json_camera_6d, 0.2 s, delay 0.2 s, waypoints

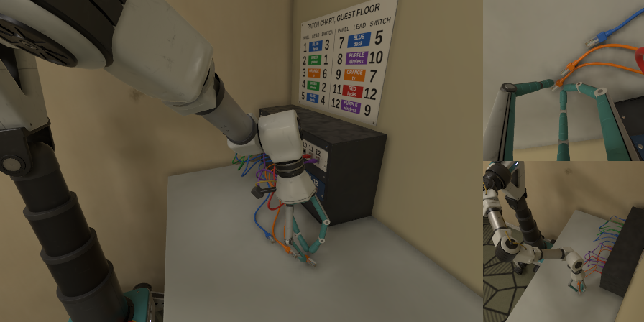R 158 208 544, 27 92 30, 59 -40 70, 15, tips 0 -29 199, 6 3 200, -6 3 200. Base. Camera 1262, -6 -92 -40
{"arm": {"position": [0.158, 0.208, 0.544], "rotation": [-0.760, 0.008, 0.650, 0.593, -0.402, 0.698], "gripper": 0.015, "thumb": [0.000, -0.029, 0.199], "index": [0.006, 0.003, 0.200], "middle": [-0.006, 0.003, 0.200]}, "base": [0.000, 0.000, 0.000]}

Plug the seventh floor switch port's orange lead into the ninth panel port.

{"arm": {"position": [0.159, 0.219, 0.549], "rotation": [-0.760, 0.008, 0.650, 0.593, -0.402, 0.698], "gripper": 0.016, "thumb": [0.000, -0.029, 0.199], "index": [0.005, 0.003, 0.199], "middle": [-0.006, 0.003, 0.199]}, "base": [0.000, 0.001, 0.000]}
